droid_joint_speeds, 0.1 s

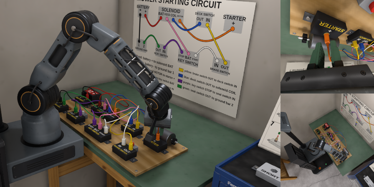R joints 54 26 108 37 53 -118, 389 -294 945, 37 31 -88, -65 76 0, 18. Torso joints 492. Base. Camera -314 -972 1448, 62 70 -35, 76 -65 4

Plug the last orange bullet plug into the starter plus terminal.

[-0.01, -0.37, -0.26, -0.61, 0.39, 0.64, 0.38, 0.000, 0.000, 0.000, 0.00]
